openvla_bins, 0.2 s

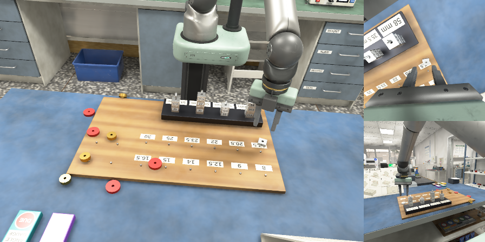R 234 7 766, 0 76 65, 90 29 -34, 38. Base. Camera 579, 5 -76 -65

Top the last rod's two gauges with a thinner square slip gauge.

133 145 139 129 115 127 89 128 128 128
